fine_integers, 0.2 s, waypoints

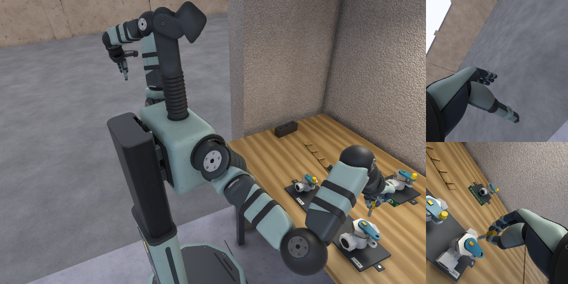R 398 -474 183, 5 -6 -100, 99 -12 5, 6, tips 13 30 104, 20 48 105, 6 49 105, -8 36 47. L 74 629 319, 0 3 -100, -31 -95 -3, 81, tips 13 10 103, 18 -89 104, 3 -89 105, -11 -90 102. Base. Camera -239 -703 810, 41 70 -58, 84 -54 -7
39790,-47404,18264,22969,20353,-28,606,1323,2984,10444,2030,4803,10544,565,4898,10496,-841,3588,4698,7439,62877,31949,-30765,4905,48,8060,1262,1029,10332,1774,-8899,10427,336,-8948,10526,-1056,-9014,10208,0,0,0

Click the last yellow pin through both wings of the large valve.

38670,-50544,17789,23219,20008,-42,0,1481,4310,10009,1903,4099,10240,516,4222,10197,-839,3591,4690,7438,62877,31943,-30759,4904,46,8060,1260,1027,10332,1776,-8898,10428,336,-8947,10526,-1057,-9014,10208,3,4,3
